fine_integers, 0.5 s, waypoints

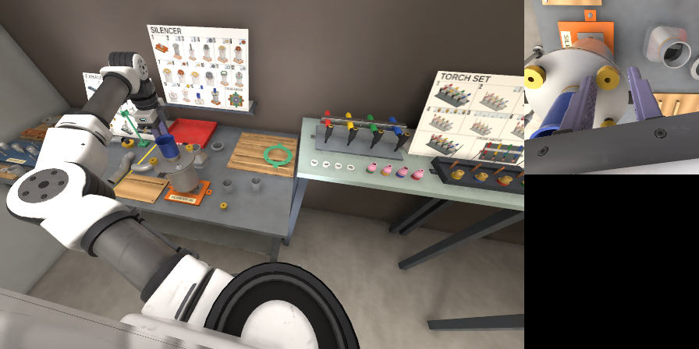R 677 450 224, -1 1 -100, 97 23 0, 35. Base. Head 11 49. Camera 247 16 610, 65 13 -75, 20 -98 0
67696,45014,22403,-19408,-24594,-13,3469,0,0,0,1994,8477

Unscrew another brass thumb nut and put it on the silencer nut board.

67295,44480,21090,-27051,-15727,58,0,-5,0,-2,1980,8477
